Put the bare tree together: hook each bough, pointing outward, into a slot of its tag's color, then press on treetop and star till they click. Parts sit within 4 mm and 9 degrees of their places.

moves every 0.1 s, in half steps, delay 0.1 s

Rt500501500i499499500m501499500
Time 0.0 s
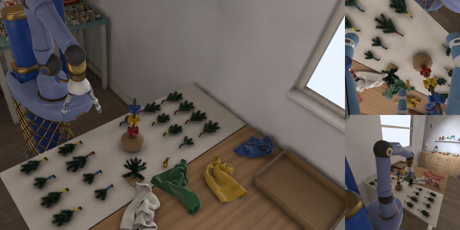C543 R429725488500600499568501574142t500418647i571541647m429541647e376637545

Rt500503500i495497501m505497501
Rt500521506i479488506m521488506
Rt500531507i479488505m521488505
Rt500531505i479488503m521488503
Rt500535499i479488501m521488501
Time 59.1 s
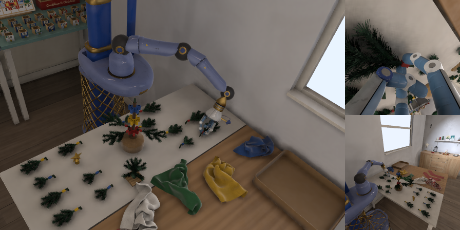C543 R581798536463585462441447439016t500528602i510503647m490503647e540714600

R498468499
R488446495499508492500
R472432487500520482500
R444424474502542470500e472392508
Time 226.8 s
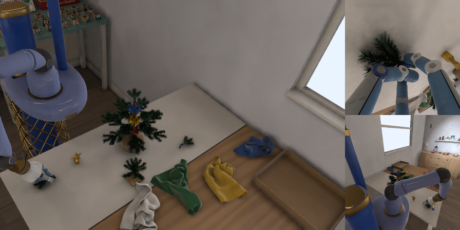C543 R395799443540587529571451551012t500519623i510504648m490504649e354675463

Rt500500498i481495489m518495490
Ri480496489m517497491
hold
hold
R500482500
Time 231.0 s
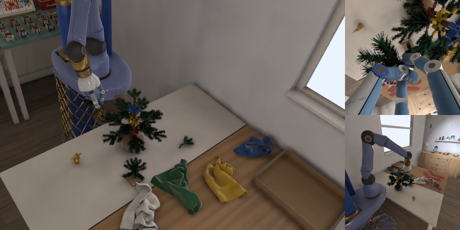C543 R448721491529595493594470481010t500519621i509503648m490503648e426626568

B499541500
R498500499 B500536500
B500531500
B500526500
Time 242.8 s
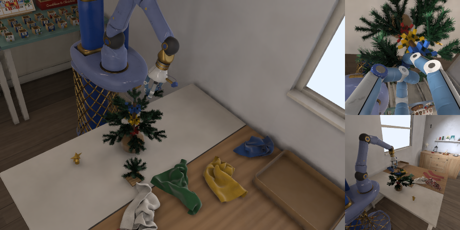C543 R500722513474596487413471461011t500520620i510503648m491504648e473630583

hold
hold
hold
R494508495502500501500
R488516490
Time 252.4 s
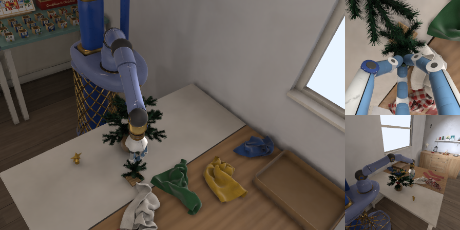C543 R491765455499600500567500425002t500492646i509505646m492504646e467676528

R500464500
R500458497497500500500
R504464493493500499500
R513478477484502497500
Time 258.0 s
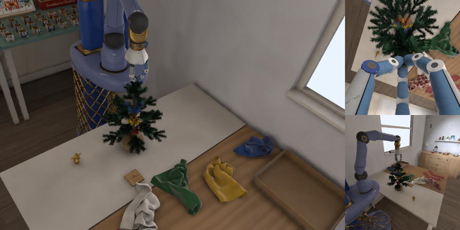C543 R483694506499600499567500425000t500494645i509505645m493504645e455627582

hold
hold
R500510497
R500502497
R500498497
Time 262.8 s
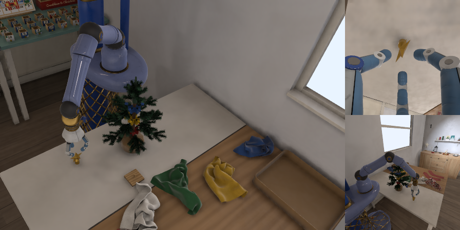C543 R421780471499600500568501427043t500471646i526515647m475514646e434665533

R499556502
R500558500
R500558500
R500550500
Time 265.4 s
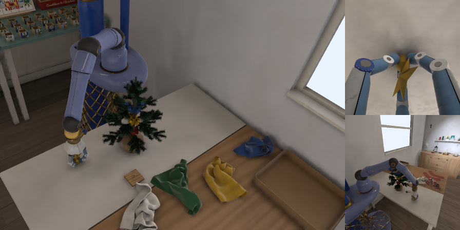C543 R421799471499600500568500427016t500486646i513508647m485509646e433678527

hold
R500476500
R503448503
R514416509501496498500
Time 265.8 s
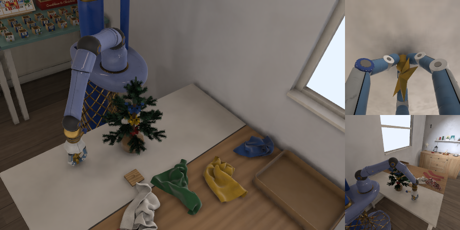C543 R421796471499600499568500427016t500486646i513508647m485509646e433677527

R526396516503492500500t500509496i487493493m512494494
R536382522503488500500t500511495i485492491m513493493
R544380529503488500500t500512494i484491490m515492492
R547382531506486499500i483490490m516491491
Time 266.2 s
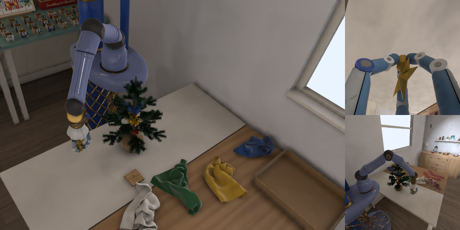C543 R426774475499600500573500431015t500486646i513508646m485509646e436661535

R550382534506484499500i483491490
R549384535506484499500
R550384536506484499500
R552386538507482501500
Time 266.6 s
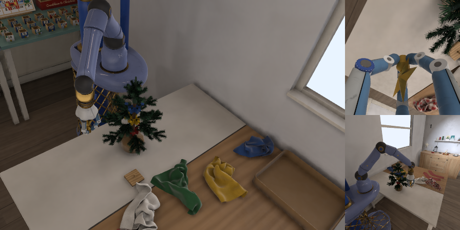C543 R437749482499600502580502440015t500486646i513508646m485509646e441645548

R552384541508482499500
R554386542507482498500
R554390545506482499500
R557392547507480501500
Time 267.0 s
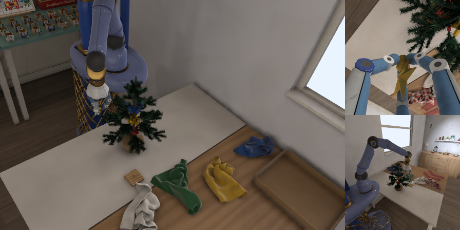C543 R449722492498600505588504452015t500486646i513508646m485509646e447633566

R560394550507480501500
R564394551506478499500
R565400554506480499500
R568402553504478498500i483492490
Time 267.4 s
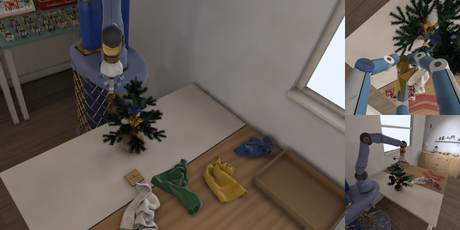C543 R461703502497600507593505464015t500486646i513508646m485509646e449629575

R569404552504478498500
R567412548500480497500
R563426537495482496500
R552452512493486496500
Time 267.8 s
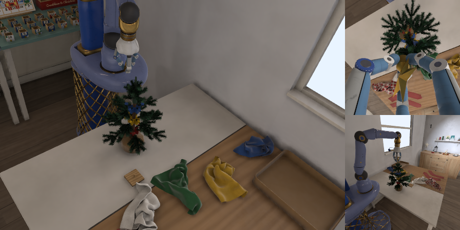C543 R475684512497600506597504478015t500486646i513508646m485509646e452626584

R537478487490492497500
R527498468493496496500i482493490
R518506463t500508497i487496494m511494495
R510506472
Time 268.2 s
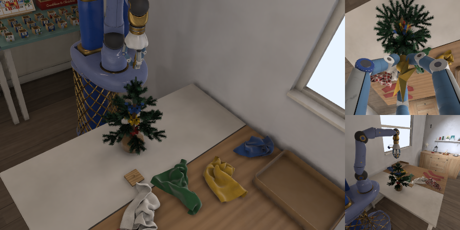C543 R483680508499600500599501483015t500486646i512508646m484509646e453627582

hold
Rm512494494
hold
R500502500
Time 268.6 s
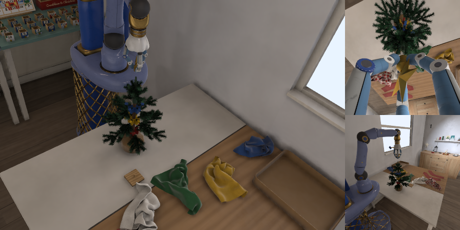C543 R483680506499600500599501483016t500486646i512509646m484509646e454627581

R502514501497500500500
R502528504496500502500
R502532504496500502500
R502530501
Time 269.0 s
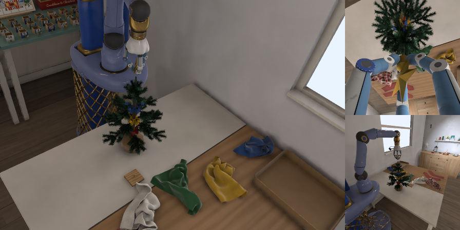C543 R484685507498600498599502483016t500486646i512509646m484509646e454627583

R500522500t499509496i486493493m514493493
R500514500t499508496i488494494m513494494
R499508502t499508496
R500506500t499508496
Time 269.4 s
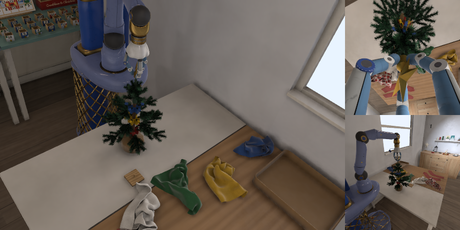C543 R484688507498600498599502483016t500486646i512509647m484509646e454627583

R500506500
R500506500
R502504501
hold
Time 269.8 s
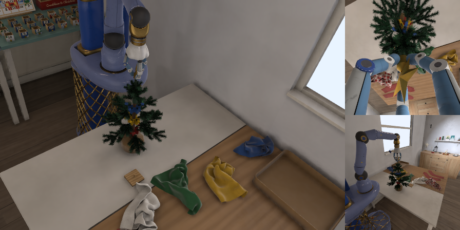C543 R484690507498600498599502483016t500486646i513509647m484509646e453627583

hold
R500506500t499510495i485493492m516493492
R500512500t499516492i478489487m522489487
R500514500t499516491i477488485m523488485
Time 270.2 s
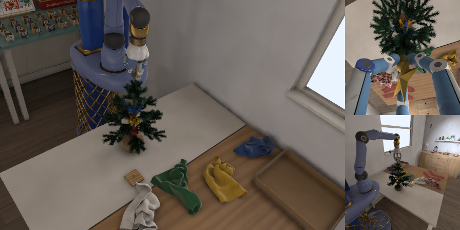C543 R483691507498600498599502483015t500486646i512509646m484509646e454627583

R502514501t499516491
R502512501t499516491
R502512501t499516491
R500512500t499517490i476489484m525488484
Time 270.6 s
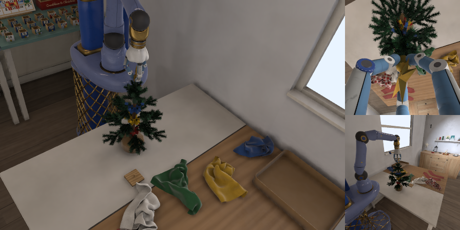C543 R484693507498600497599501483014t500487646i512508646m484509646e454627583

R500516500t499519489i474487482m528486482
R503518500t499521487i472486479m530485479
R503520500t500523486i472482478m529483479
hold
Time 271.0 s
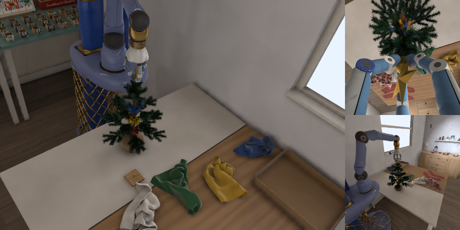C543 R483694507498600497599501483014t500487645i511508645m484509645e453627583

hold
R501510498
R501502498
R503498500
R502496501
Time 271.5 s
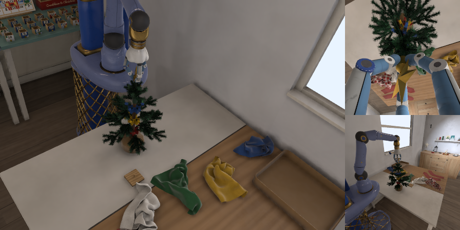C543 R484693507498600497599501483014t500487646i511507645m484508645e454627583

hold
Rt500518490i477487485m524487486
Rt500519489i477486483m524487485
Rt500521488i474484481m527485482
Rt500517490i479487485m522488486
R500500500t500506497i492495496m508496496
Rt500499500i500501500m499500500
Rt500499500i501501500m499501500
R500502500t500499500i502501500m499501500
Rt500498500m499501500
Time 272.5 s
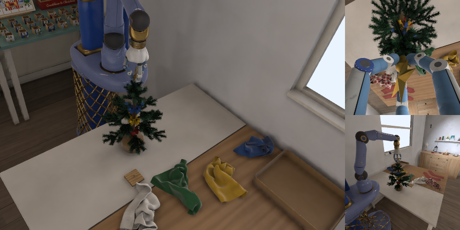C543 R484693507498600498599501483018t500485646i513508646m482509646e454627583

Rt500493500i506503500m496503500
Rt500487500i511506500m490507500
Rt500487500i512506500
Rt500492500m495504500
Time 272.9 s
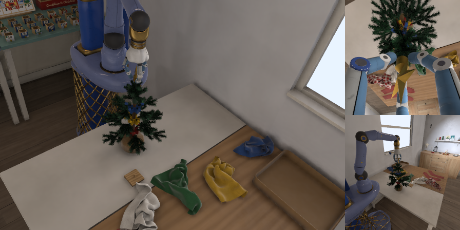C543 R484693507498600498599501483030t500477646i518511646m478512646e454627583

Rm499501500
R500492500t500496500i504503500m498501500
R500476500t500491500i508505500m493504500
R500462500t500488500i510506500m490505500
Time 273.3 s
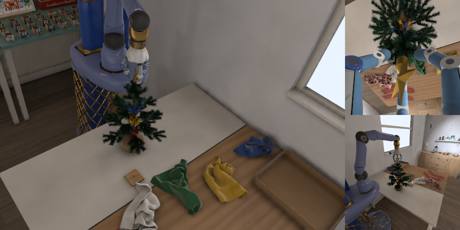C543 R484692507498600498599501483049t500467646i528516646m472516646e454627583

R500456500
R501454498
R501454498t500499500
R499452502
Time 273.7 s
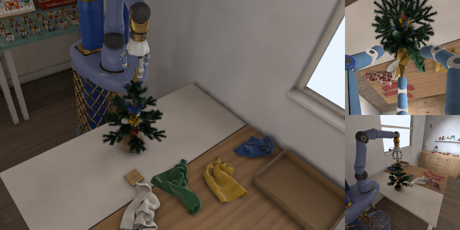C543 R484683507498600497599501483069t500457646i536521646m463521646e454627583

R496446507500500500500
R493446521496500499500
R482464547488500495500
R470484577481500492500
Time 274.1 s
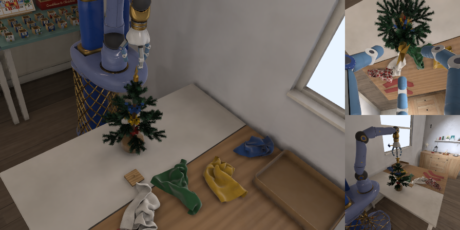C543 R483673509499600496599501483070t500457646i537521646m463521646e453626585

R462502599476500491500
R464512597476500491500e484506661
R472514575482500493500
R482510547490500497500
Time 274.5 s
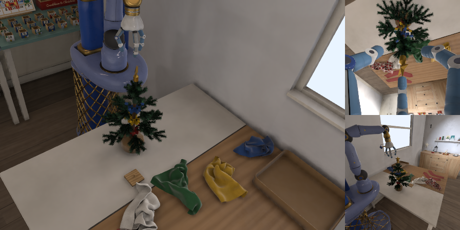C543 R476672526505598480598492484070t500457646i537521646m463521646e449624615

R492504519
hold
hold
hold
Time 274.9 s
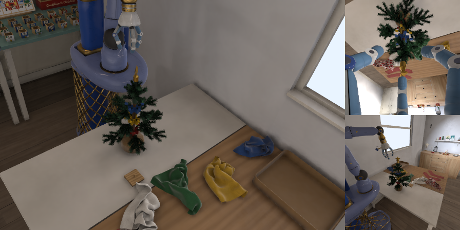C543 R474674532507597475598489485070t500457646i537521646m463521646e448626625

hold
hold
hold
hold
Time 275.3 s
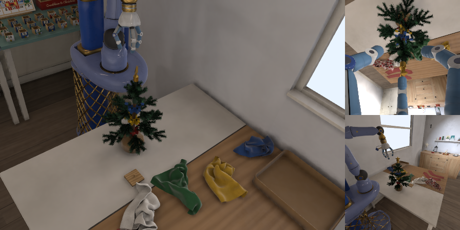C543 R474674532506597475598490485070t500457646i537521646m463521646e448626625

hold
hold
hold
hold
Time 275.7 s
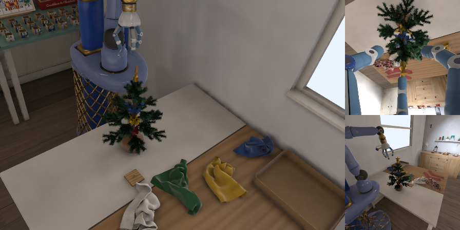C543 R474674532506597475598490485070t500457646i537521646m463521646e448626625

done
